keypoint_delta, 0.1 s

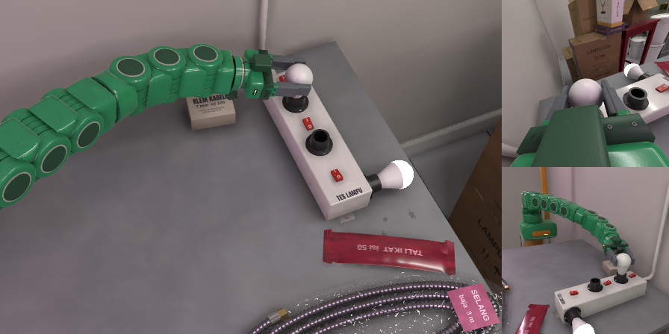R 145 1265 1026, 97 21 12, 13 -1 -99, 58. Camera 2169, 3 84 53, 100 -3 0

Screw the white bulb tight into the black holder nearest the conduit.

R499501514512500485492501456
